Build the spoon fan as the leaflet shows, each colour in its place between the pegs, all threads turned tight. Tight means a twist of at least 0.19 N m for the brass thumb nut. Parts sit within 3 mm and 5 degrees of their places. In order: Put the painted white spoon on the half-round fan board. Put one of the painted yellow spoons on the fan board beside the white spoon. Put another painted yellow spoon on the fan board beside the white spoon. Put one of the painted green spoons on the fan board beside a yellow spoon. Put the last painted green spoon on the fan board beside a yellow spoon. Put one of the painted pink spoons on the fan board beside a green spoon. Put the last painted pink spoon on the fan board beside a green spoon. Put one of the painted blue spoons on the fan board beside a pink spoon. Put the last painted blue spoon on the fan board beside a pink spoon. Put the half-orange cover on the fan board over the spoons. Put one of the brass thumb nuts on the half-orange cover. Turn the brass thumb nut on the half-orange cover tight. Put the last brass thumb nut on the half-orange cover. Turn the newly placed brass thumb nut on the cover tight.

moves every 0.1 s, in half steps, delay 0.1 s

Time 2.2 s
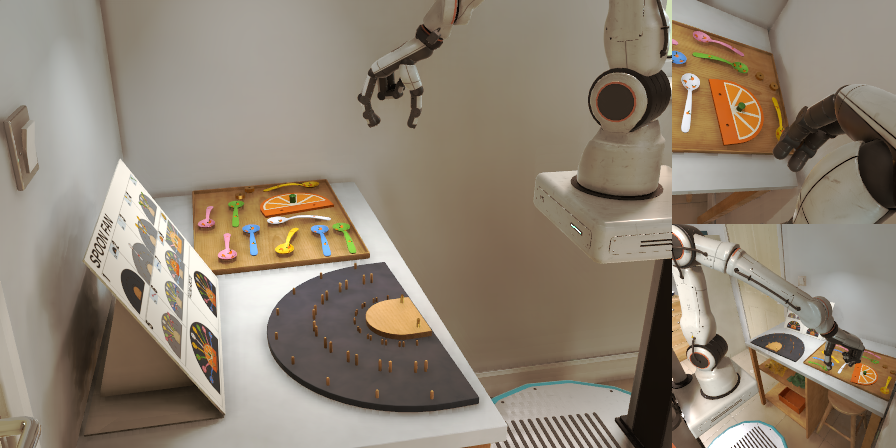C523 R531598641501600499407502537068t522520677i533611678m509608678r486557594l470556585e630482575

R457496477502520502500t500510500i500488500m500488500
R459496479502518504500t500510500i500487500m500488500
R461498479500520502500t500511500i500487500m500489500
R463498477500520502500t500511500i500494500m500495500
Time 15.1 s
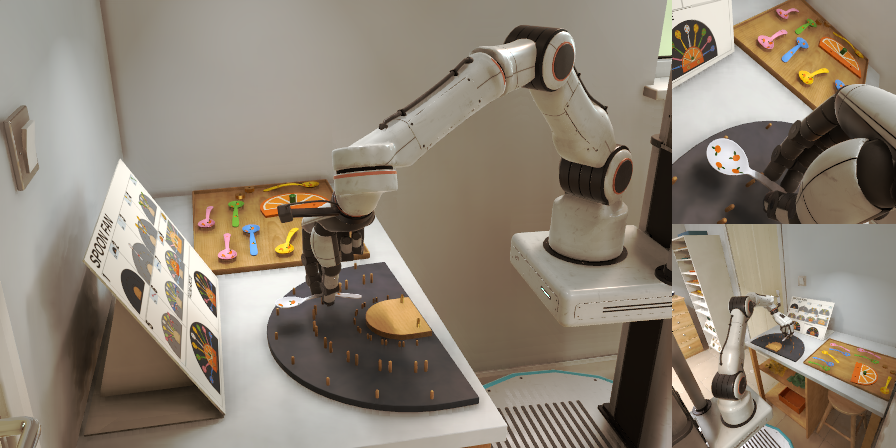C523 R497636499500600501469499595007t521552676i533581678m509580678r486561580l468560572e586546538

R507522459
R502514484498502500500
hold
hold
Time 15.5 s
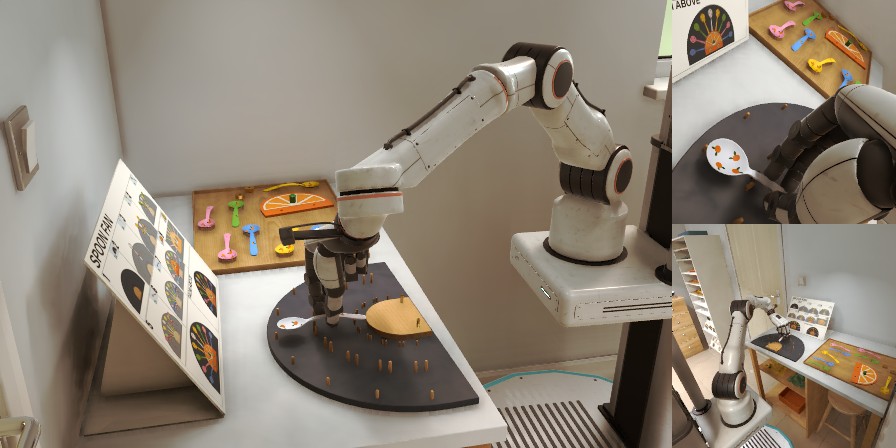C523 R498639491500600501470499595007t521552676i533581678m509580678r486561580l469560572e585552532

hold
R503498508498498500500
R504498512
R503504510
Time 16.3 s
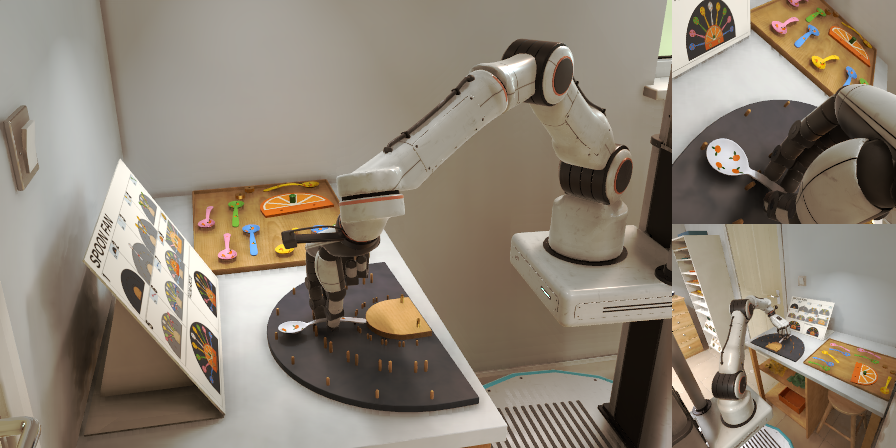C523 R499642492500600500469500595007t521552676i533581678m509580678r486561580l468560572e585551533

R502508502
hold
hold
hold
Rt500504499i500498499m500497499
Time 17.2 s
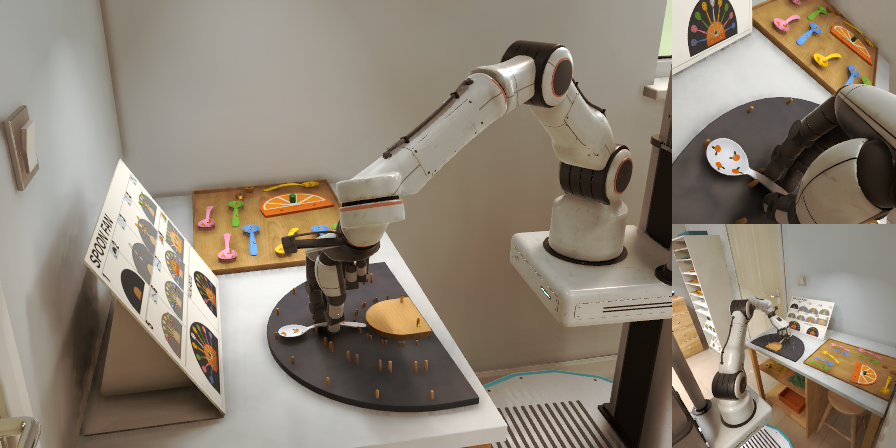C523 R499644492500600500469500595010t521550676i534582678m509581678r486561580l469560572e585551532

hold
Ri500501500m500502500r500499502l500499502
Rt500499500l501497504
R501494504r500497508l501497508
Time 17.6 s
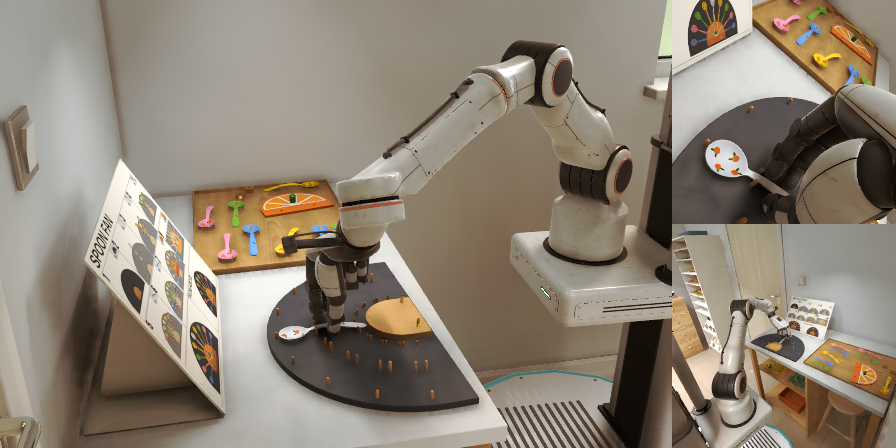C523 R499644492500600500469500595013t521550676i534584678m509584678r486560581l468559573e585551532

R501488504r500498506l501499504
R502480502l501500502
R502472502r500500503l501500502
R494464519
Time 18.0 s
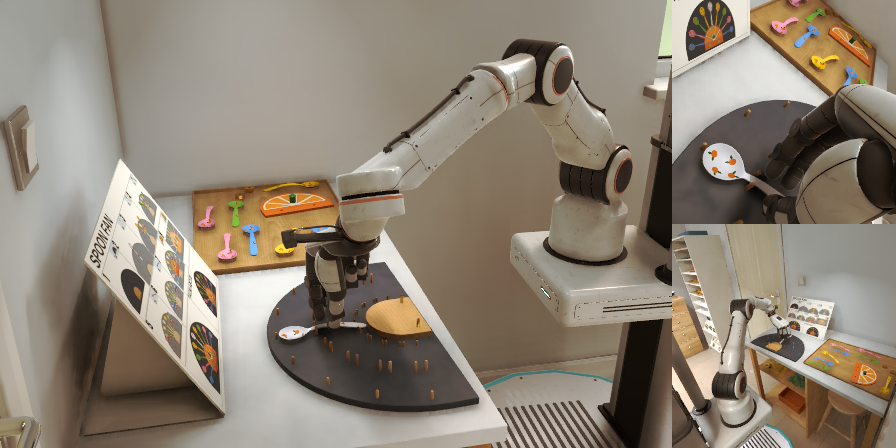C523 R499641492500600500469500595014t521549676i534584678m509585678r486558587l469557579e585551533

R482460551500504500500r500500503l500500502
R472468580r500500503l500500502
R468484595500504500500r500500503l500500502
R463494604500506500500r500500503l501500502
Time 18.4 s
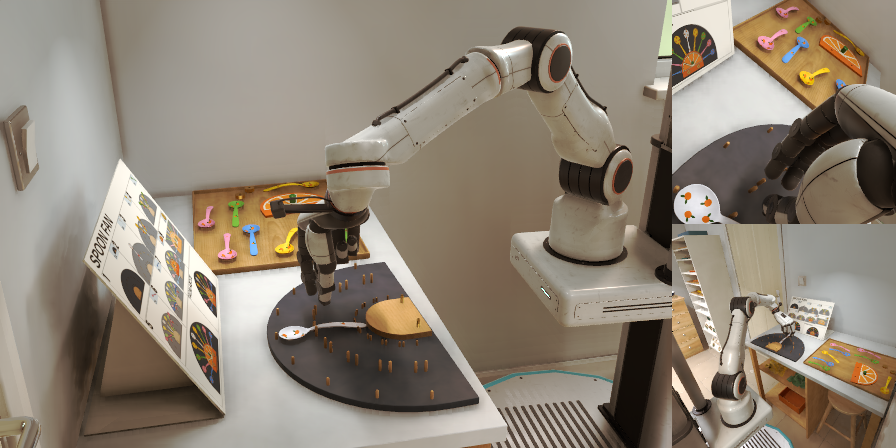C523 R494634505500600500471500596014t521549676i534584678m509585678r486558591l469556582e585546538

R463498604500506500500r500499502
R465498603l501499501
R465496603502504502500l500499501
R463500606502506502500
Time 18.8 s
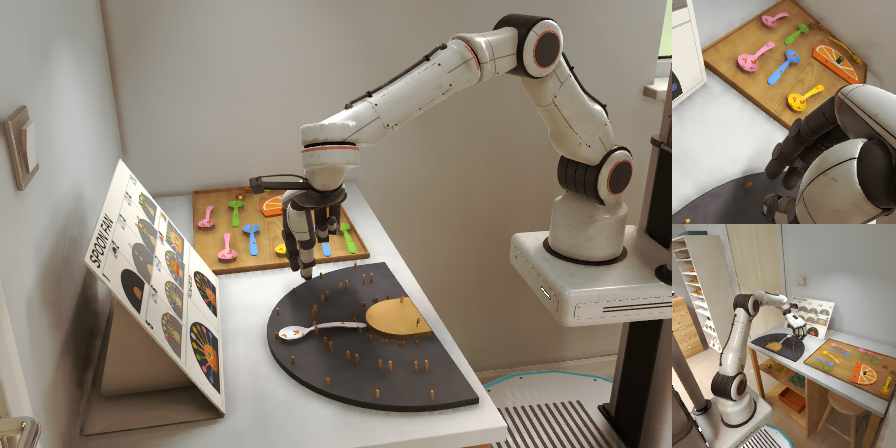C523 R485634527501600499474501597014t521549676i534584678m509585678r486557594l470556584e584542548

R463504604500506502500
R465510601502506502500
R469518589502504502500
R475524572502504502500
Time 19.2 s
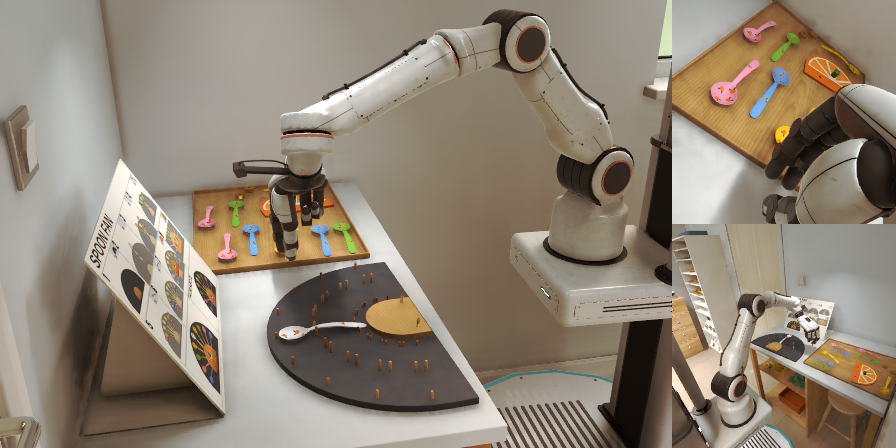C523 R477636548500600499478501598014t521549676i534584678m509585678r486557594l470555585e580541556

R482526551
R491520527500502502500
R499508510
hold
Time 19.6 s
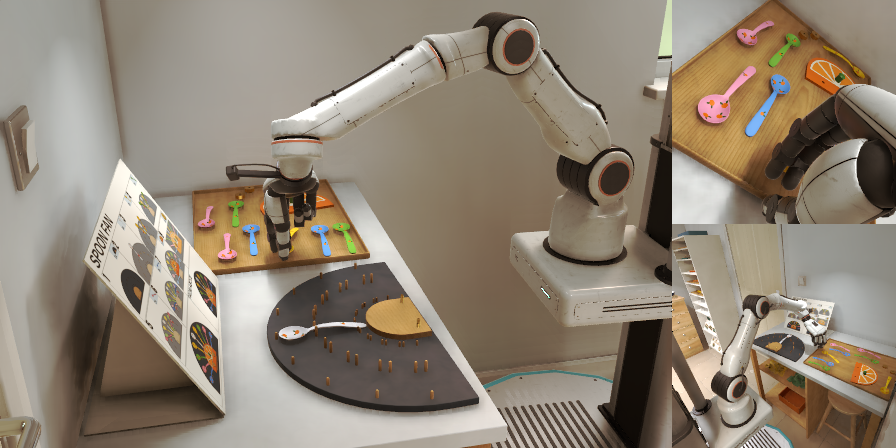C523 R473641558500600499480501598014t521549676i534584678m509585678r486557594l470555585e577543560

hold
hold
hold
R502500500
R502502498
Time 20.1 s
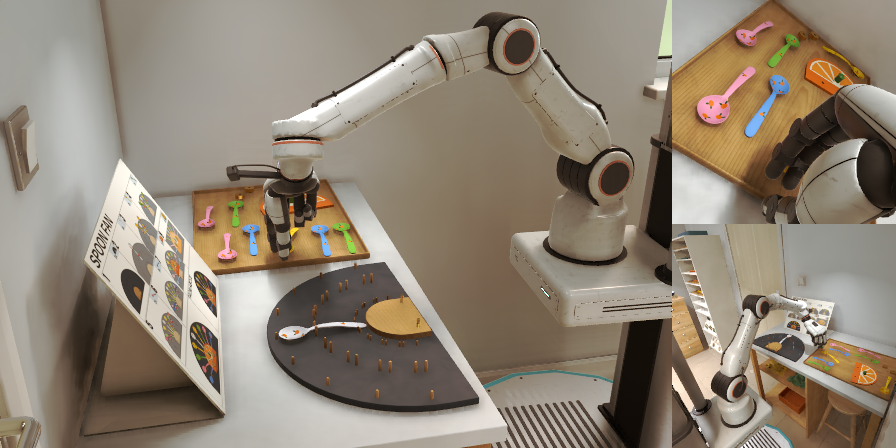C523 R473641558500600500480500598014t521549676i534584678m509585678r486557594l470555585e577543560

R500506498
R500508500
R502510502
R502510502
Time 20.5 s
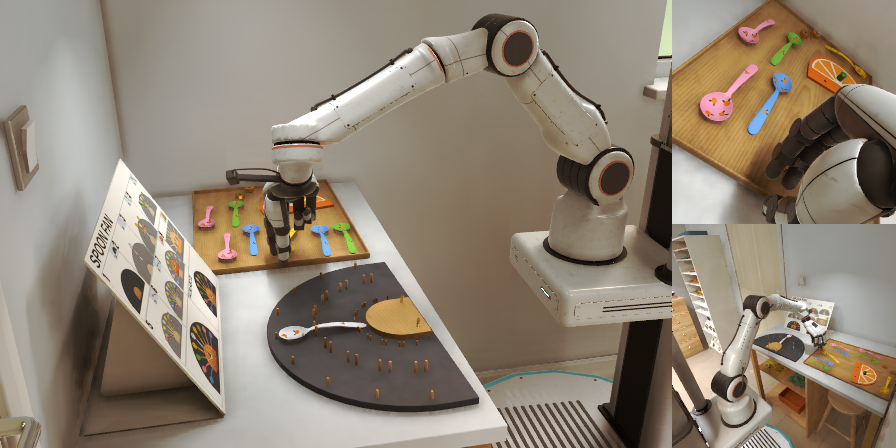C523 R473643557500600500480500598014t521549676i534584678m509585678r486557594l470555585e577543559

R502508502
R502508502
R502508502
R500510502
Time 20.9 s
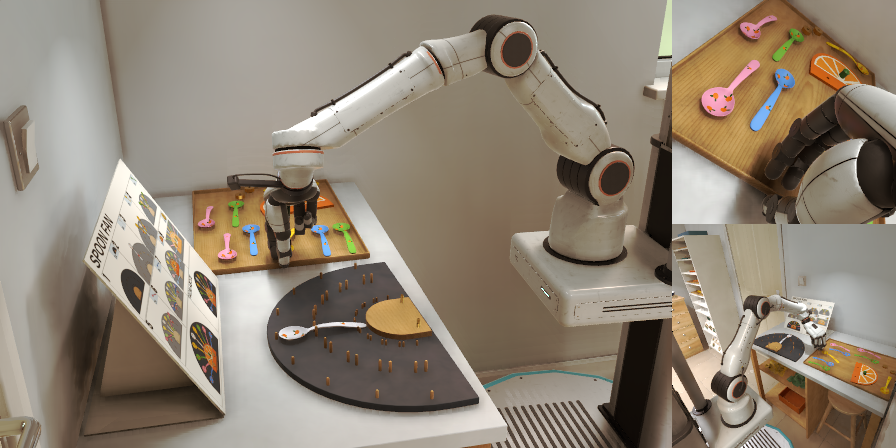C523 R473645558500600500480500598014t521549676i534584678m509585678r486557594l470555585e576544559

R500510502
R502510502
R502498500
Rm500501500
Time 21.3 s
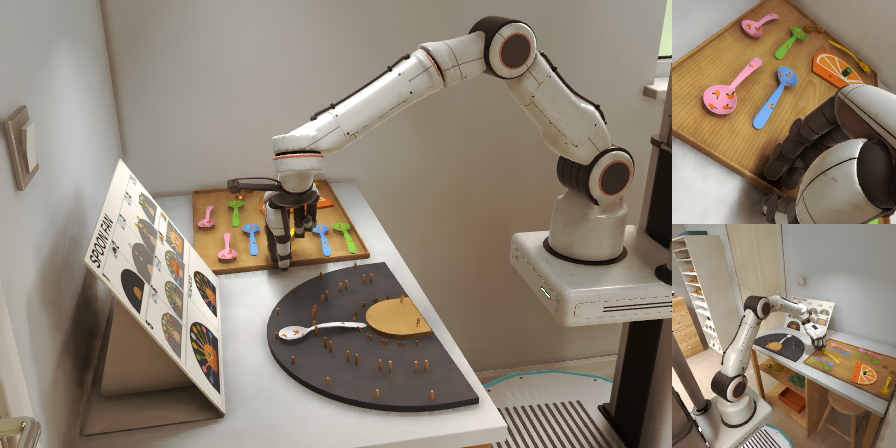C523 R473647558500600500480500598014t521549676i534584678m509584678r486557594l470555585e576544559

hold
R502498502
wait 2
R502496502
R502496500
R503496494
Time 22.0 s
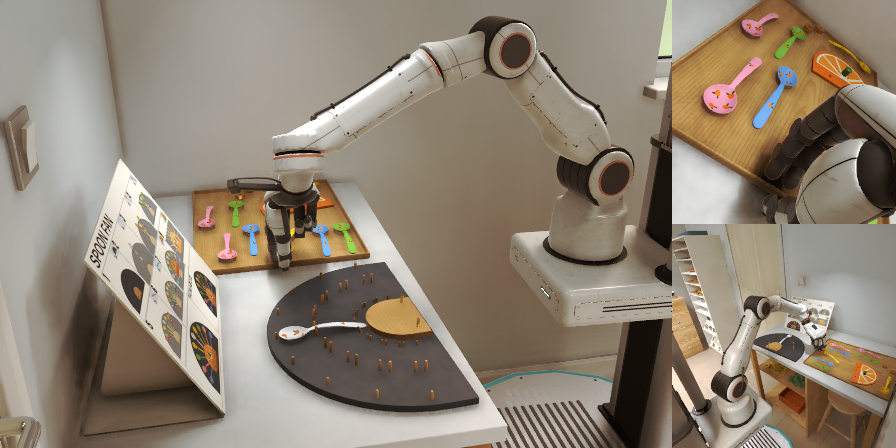C523 R473647558500600500480500598014t521549676i534584678m509585678r486557594l470555585e576544559

R504498487
R504498483
R504498483
R506498481m500498500
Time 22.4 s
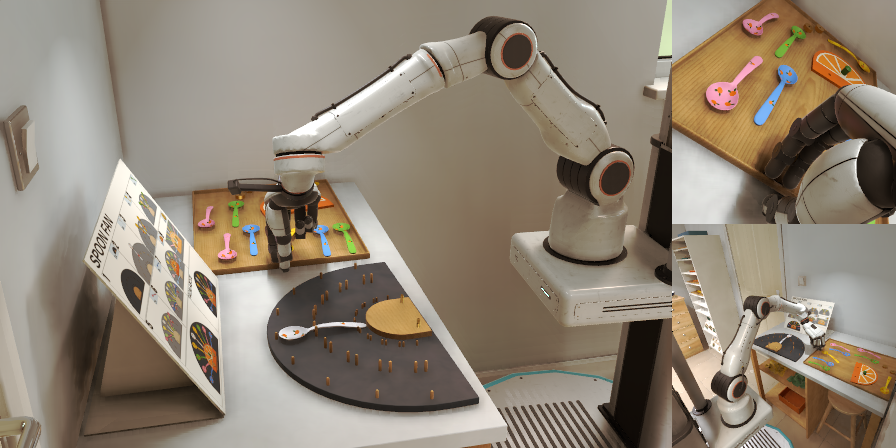C523 R474646555500600500480500598015t521549676i534585678m509586678r486557594l470555585e576545558

R506498483
R506500483
R504500483m500498499
R506500481
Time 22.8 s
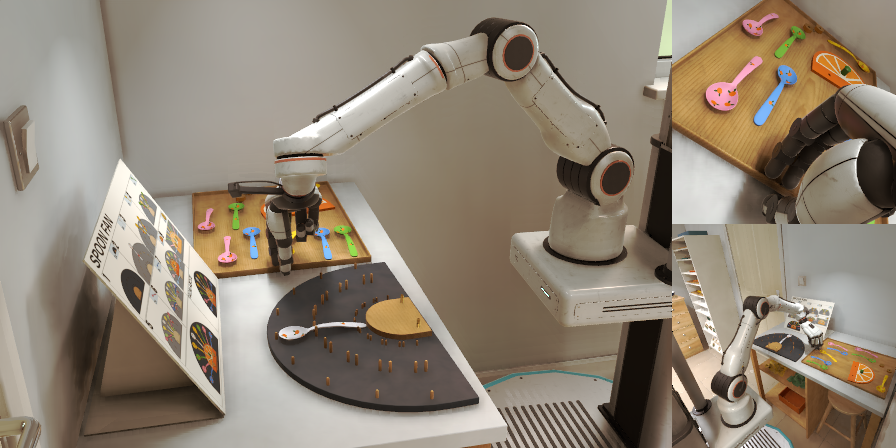C523 R475646551499600500480500598015t521549676i534585678m509586679r486557594l470555585e576545556

R506500481i500498500
R506498483m500497499
R504498483
R503498492m499497499
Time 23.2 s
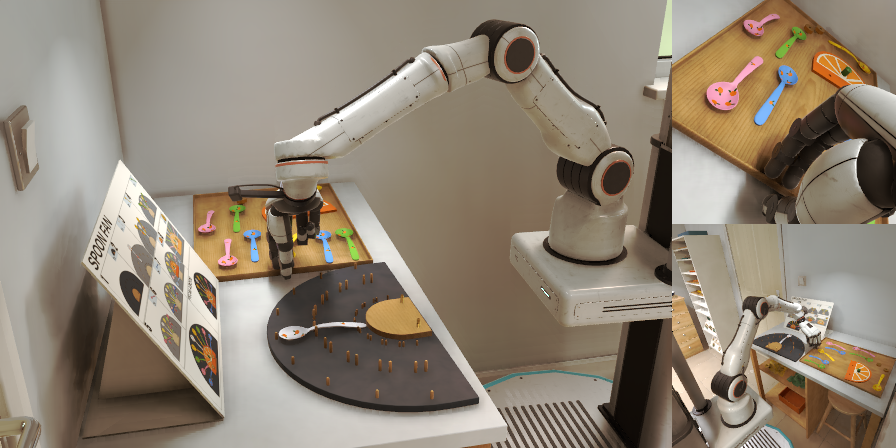C523 R475646547500600500480500598015t521549676i534585679m509586678r486557594l470555585e576546555

R500494502i499498499
R501486506i499498499
R501478504
R502470504i500501500m500501500
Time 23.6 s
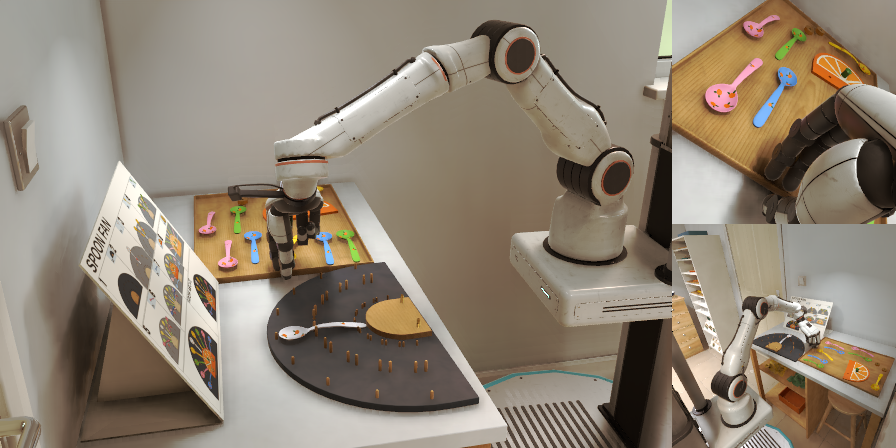C523 R475645547500600500480500598013t521549676i533583678m508583677r486557594l470555585e576545555

R502470504
R502480502
hold
hold
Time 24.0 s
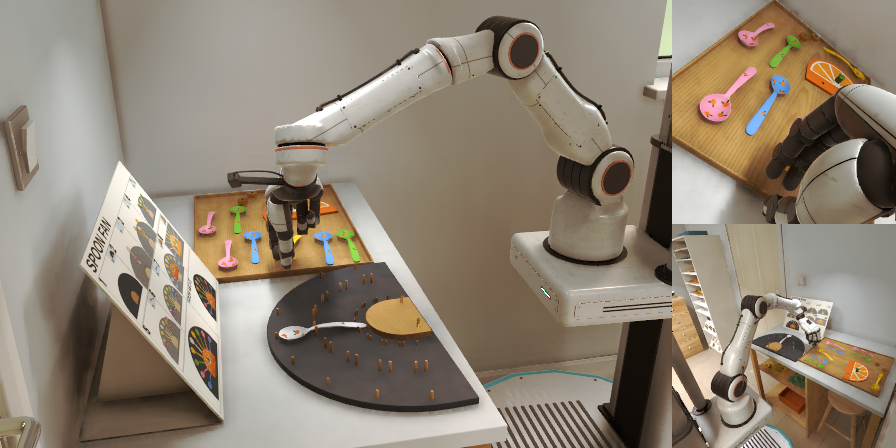C523 R475640547500600500480500598014t521549676i533584678m508584677r486557594l470555585e578544555

R500492516
R500486534
R499482557
R499480573
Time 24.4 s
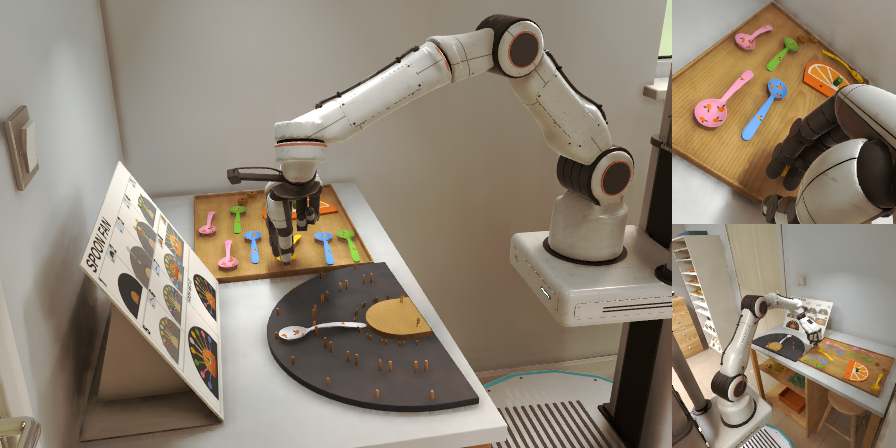C523 R475639550500600500480500598014t521549676i533584678m508584677r486557594l470555585e578543557

R499478587500502498500
R499480599
R499488605502504500500
R500494607
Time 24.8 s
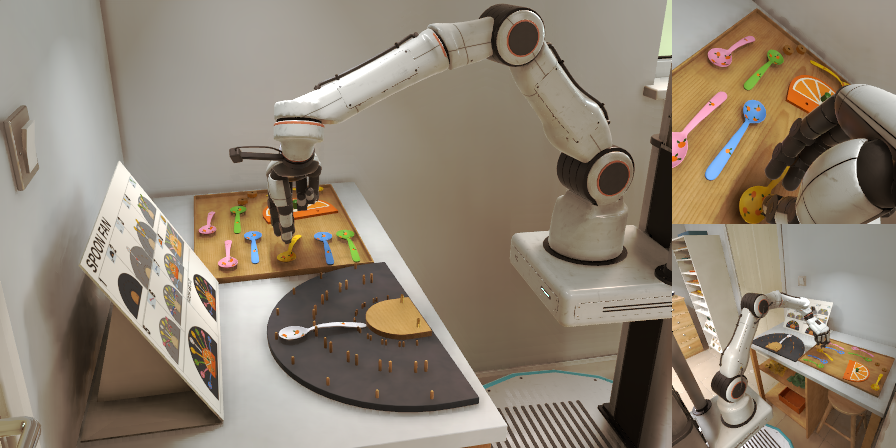C523 R474635568501600499481501598014t521549676i533584678m508584677r486557594l470555585e580539564

R497496605
R498498607502502502500
R499498605502504502500
R499498605
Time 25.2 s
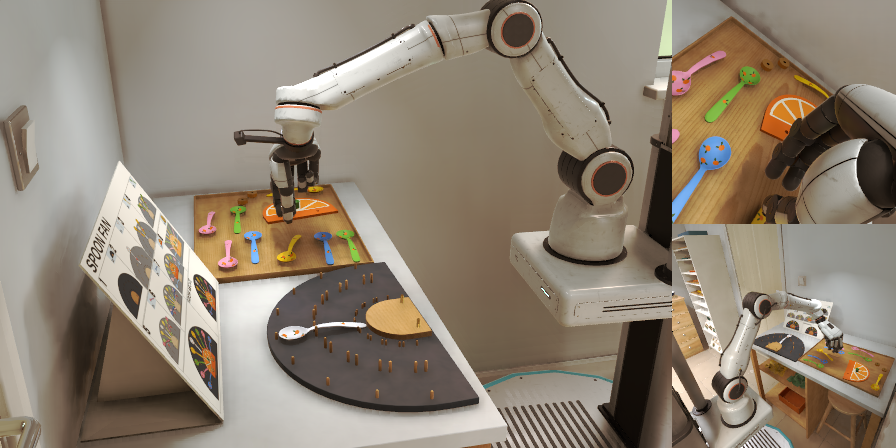C523 R473634591501600499482501598014t521549676i533584678m508584677r486557594l470555585e581537573

R499498603502502500500
R499498605502504500500
R499498603
R499498603
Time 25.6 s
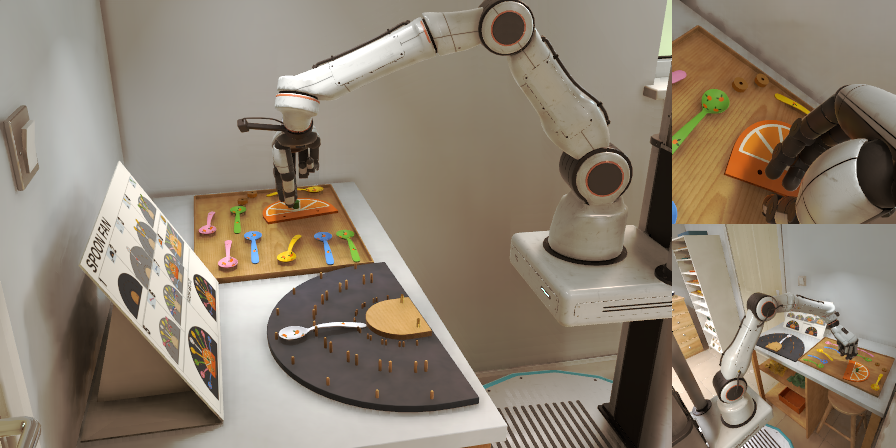C523 R472634617501600499485501599014t521549676i533584678m508584677r486557594l470555585e580538583

R497498605502502502500
R498500607502504502500
R499502603
R499508601502502502500
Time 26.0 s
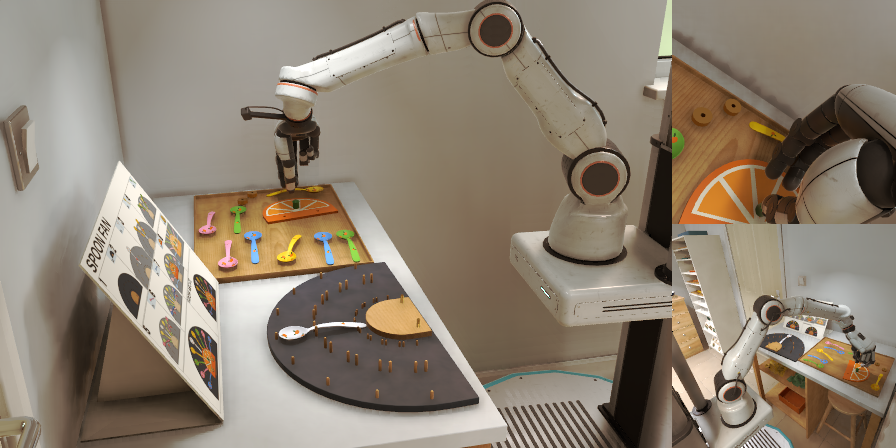C523 R472634638501600499486501599014t521549676i533584678m508584677r486557594l470555585e578540589

R498514593502502502500
R498522581502502502500
R499526559502502502500
R501524536502502502500
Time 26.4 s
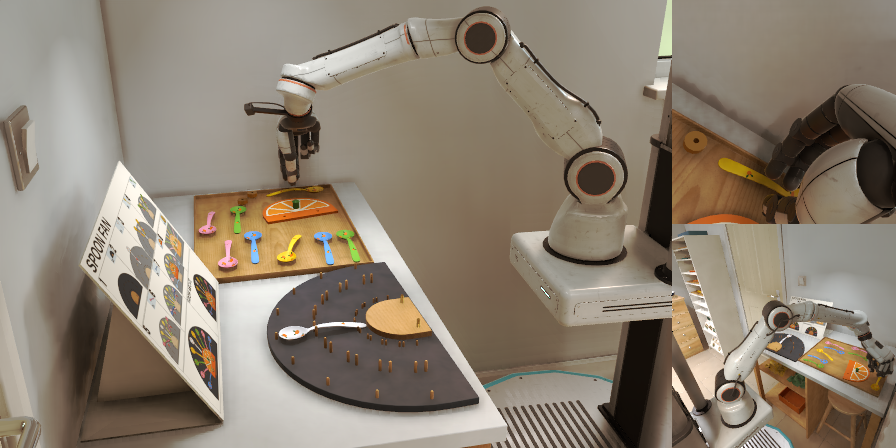C523 R471638658501600499487501599014t521549676i533584678m508584677r486557594l470555585e575545597

R500514516
hold
hold
R502498498
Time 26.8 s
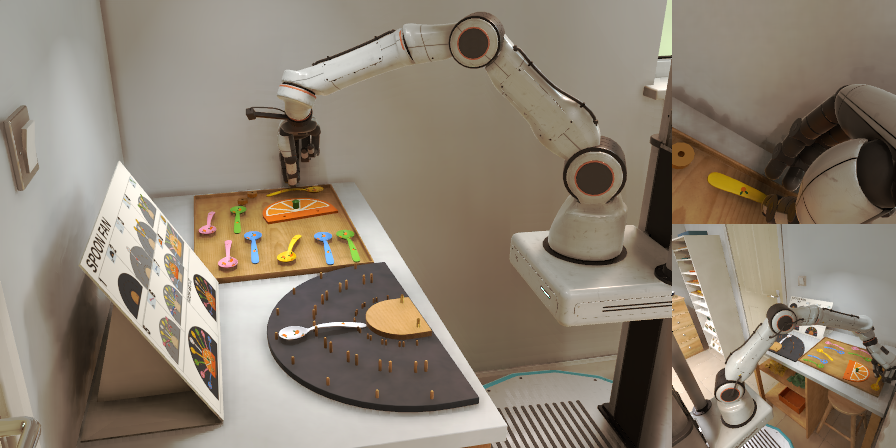C523 R470641663500600500488500599014t521549676i533584678m508584677r486557594l470555585e573547600

hold
hold
R502498498
hold
R502498498
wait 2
R502498498
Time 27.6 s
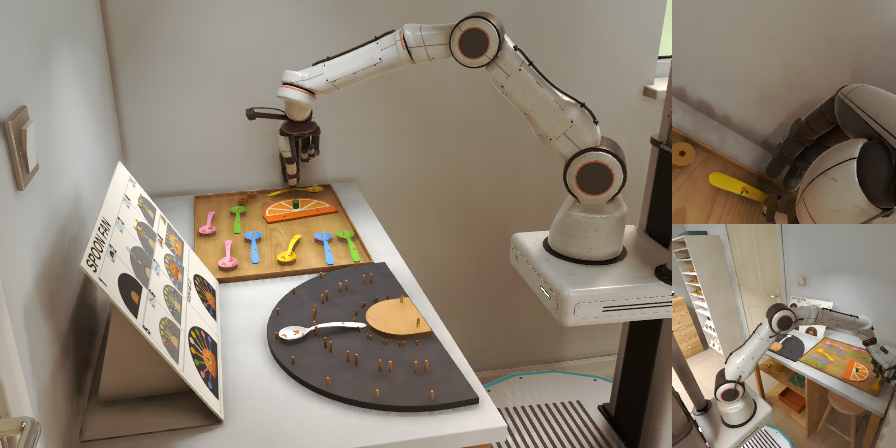C523 R470641663500600500488500599014t521549676i533584678m508584677r486557594l470555585e573547599

R499500496
R497502492
R495504491
R495504491
R497504492
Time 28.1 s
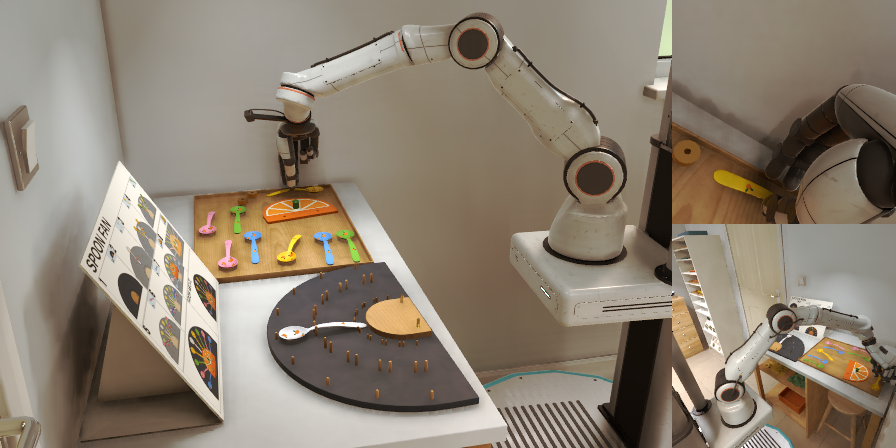C523 R469642662500600500488500599014t521549676i533584678m508584677r486557594l470555585e572547599

R499504496
R501504496
R503502494
R503500490
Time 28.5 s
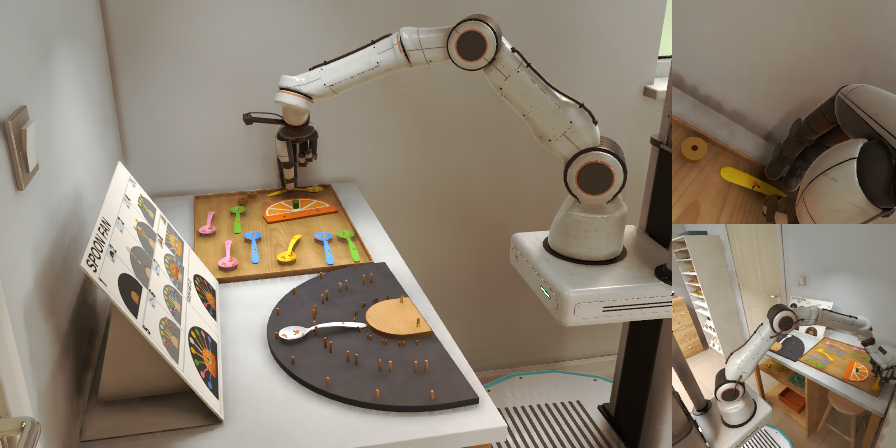C523 R469644661500600500488500599014t521549676i533584678m508584677r486557594l470555585e572548599

R502500488
R502500488
R504500487
R504500487
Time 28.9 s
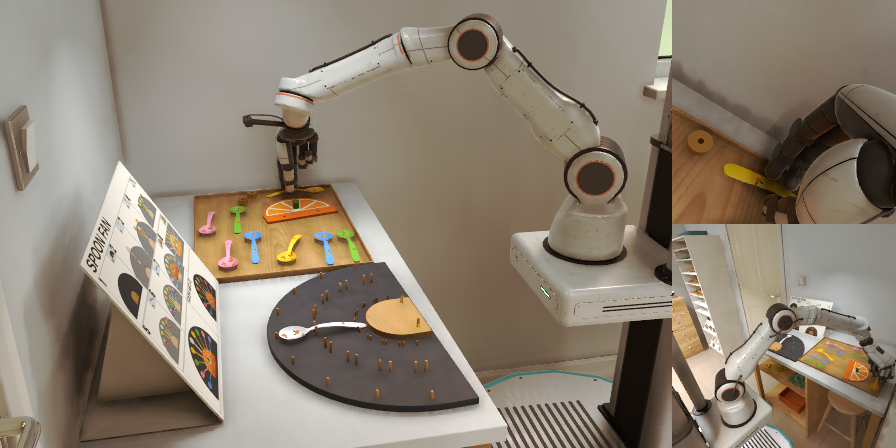C523 R469644659500600500488500599014t521549676i533584678m508584677r486557594l470555585e572547598

R502500488
R503500490
R503500490m501501500
R503502492t501497500i500502500m501504501
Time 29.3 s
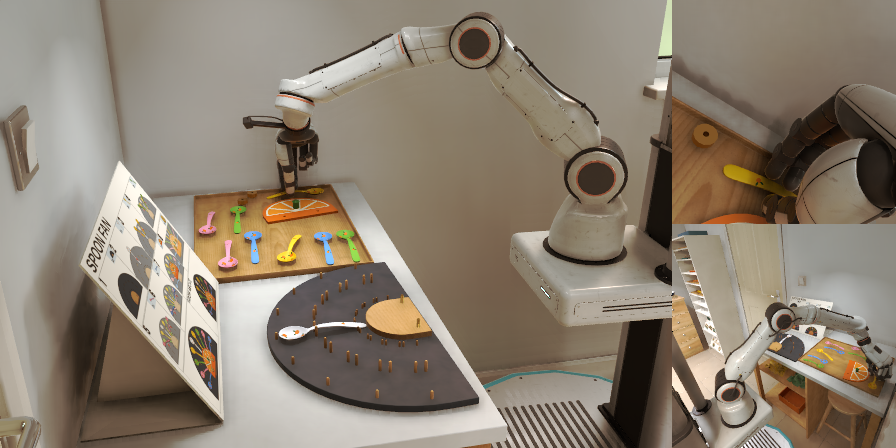C523 R469644656500600500488500599014t521549676i533584678m508584677r486557594l470555585e572547597

R502498502m501504501
Rt500498500m500502500
hold
hold
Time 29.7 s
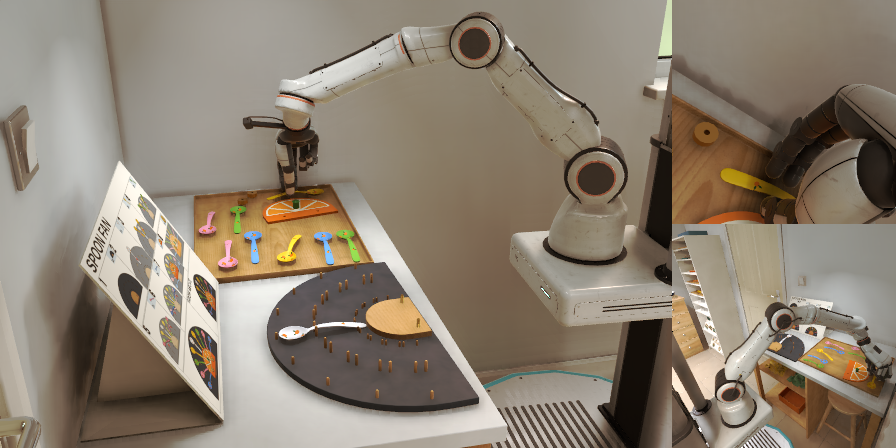C523 R470645656500600500488500599019t521546676i533586678m509588678r486557594l470555585e572547597

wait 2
R502492500i500501500
R502486500t500504499i500499500m500499500r500500499l501500499
R502482500t500502500m500498500r500501500l501500500
R502484500i501500500m500499500
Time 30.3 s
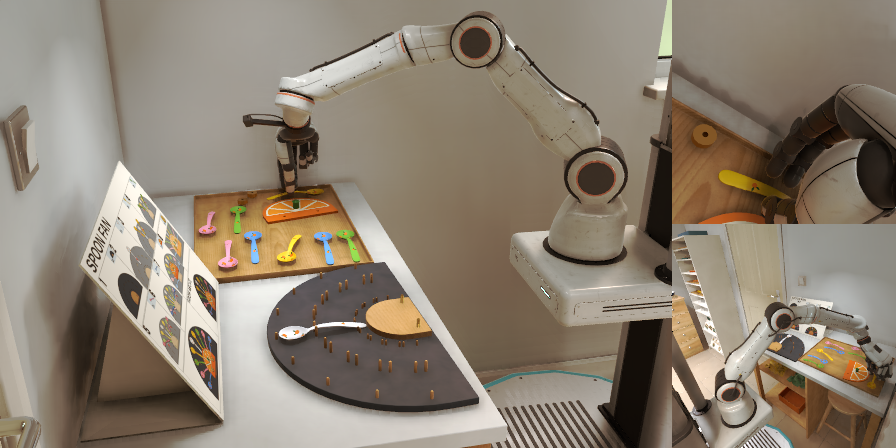C523 R470643656500600500488500599016t521549676i533586678m509586678r486557594l470555584e573546597

Rt501504499i500499499m500498499r500501498l500501498
Rt500499500i500501500m499500500r499500500l500500501
Rt500503499i499499500m500498500r500500499l500500499
R502496500t500505499i499497500m500497499r500500496l500500497
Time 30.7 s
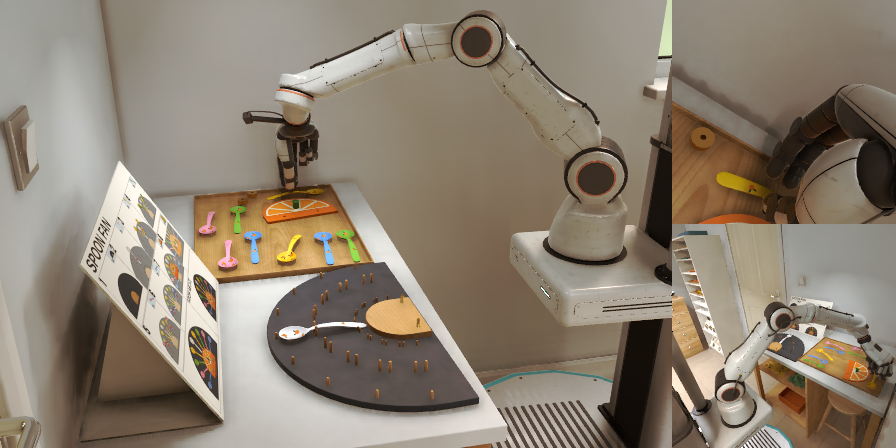C523 R470642656500600500488500599015t522550676i534586677m509585677r486557593l470556584e573546597

R502496500500498502500t501507498i500496499m500496499l501501496
R500502500500494502500t501505499i500497499r500500496l501501496
R500506500500490500500t499494502i501502501m500502501r500500503l500500503
R502510500500492500500r500500503l500499502
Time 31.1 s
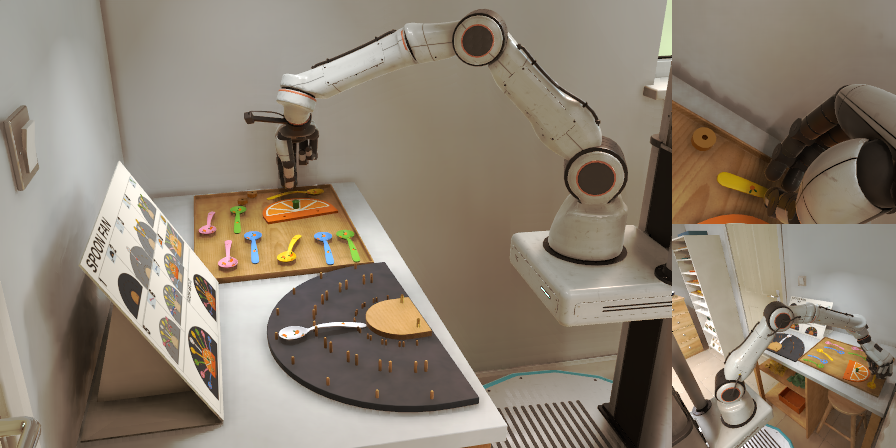C523 R469642656500600500485500599004t522556674i533582677m509582676r486557589l470557579e574545597

R502508500r500500503l500500502
R502510500r500500502l500500502
R502510500
R502510500
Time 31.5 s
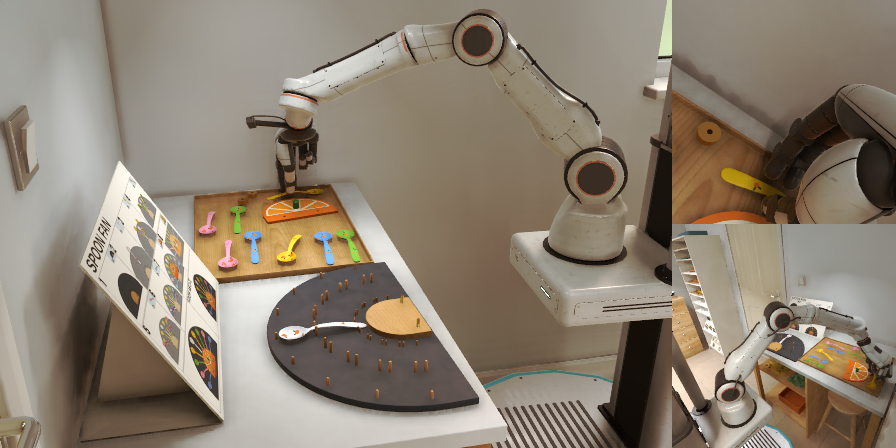C523 R469645656500600500483500598014t521549677i534585678m509584677r486557593l470556583e574545597

R502508498
R502510498
R502508500
R502510500
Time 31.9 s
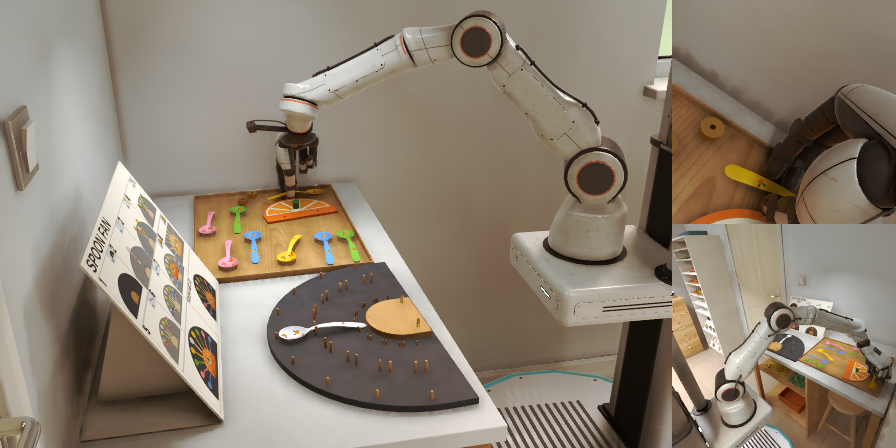C523 R469647656500600500483500598014t521549676i534585678m509584677r486557594l469556584e573546597

R502498500
Rt501499500
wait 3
Rt500499501
R502494500
R502484498
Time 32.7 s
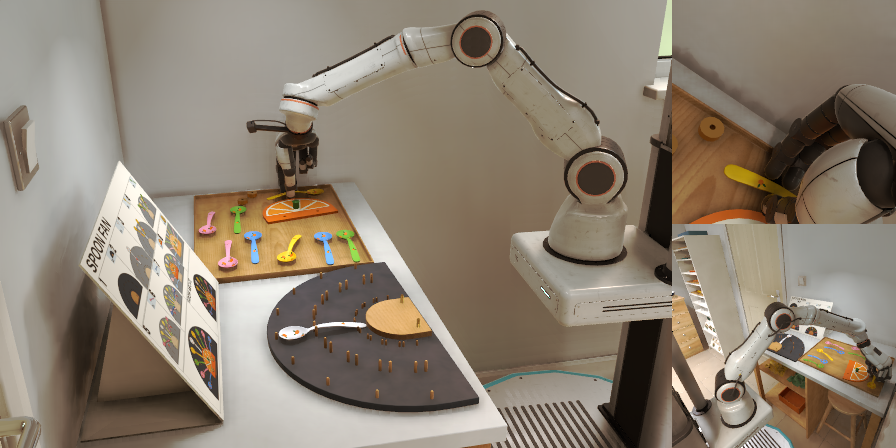C523 R469647656500600500483500598014t521549676i534585678m509584677r486557594l469556584e573546597

R502474498
R502472500
R502478500500500498500
hold
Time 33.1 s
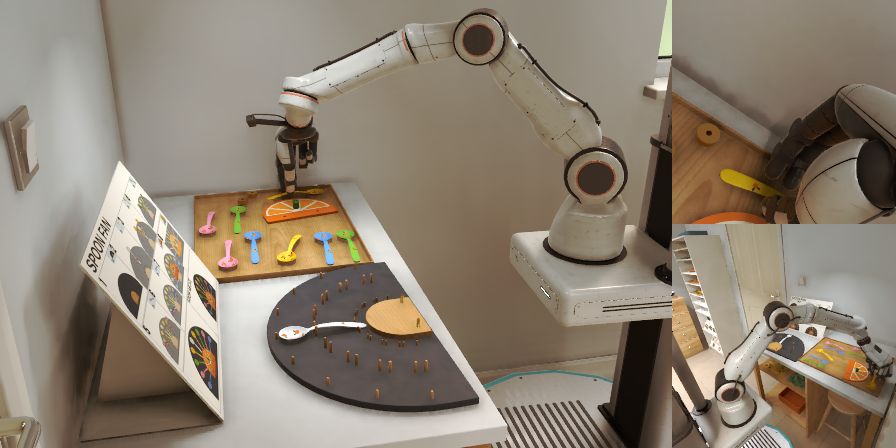C523 R469643656499600500483500599015t521548677i534585678m509584677r486557594l469556584e574545597

R502496500
R502498500
hold
R502500500
R502504502
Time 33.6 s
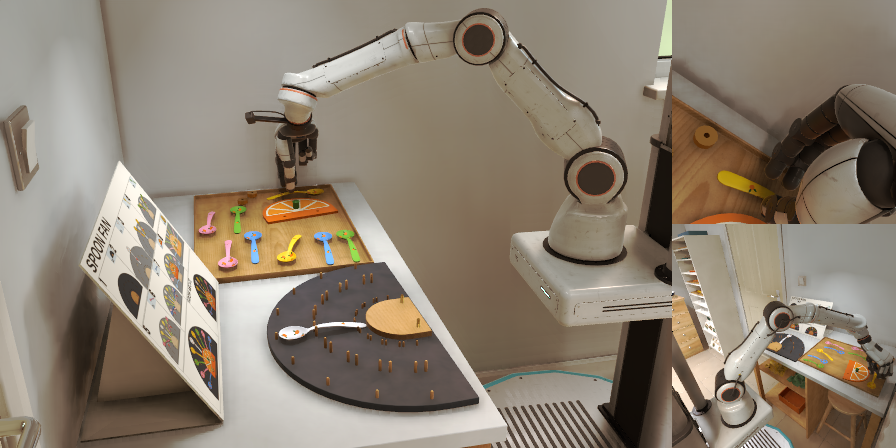C523 R469641656500600500483500599015t521548677i534585678m509584677r486557594l469556584e574545597

R502508502
R502510500
R502510500
R502508500
